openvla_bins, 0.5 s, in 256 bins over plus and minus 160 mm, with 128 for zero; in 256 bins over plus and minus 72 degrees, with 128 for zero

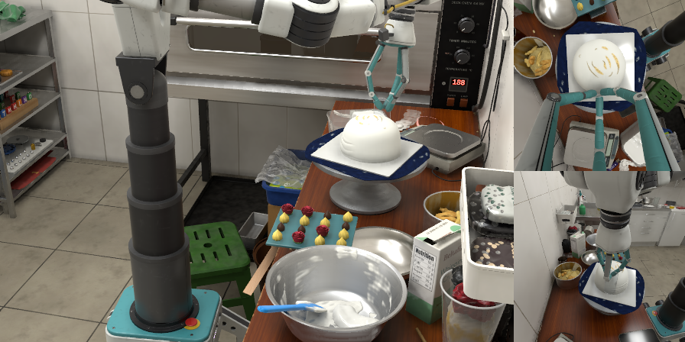R 310 -158 1620, -12 95 28, -41 -31 86, 4, tips 0 -13 199, 12 2 199, -1 1 196. Base. Camera 1628, -1 -89 -46

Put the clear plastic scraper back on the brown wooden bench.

92 127 132 128 65 95 15 128 128 128 128 128 128 128 128 128 128 128 128
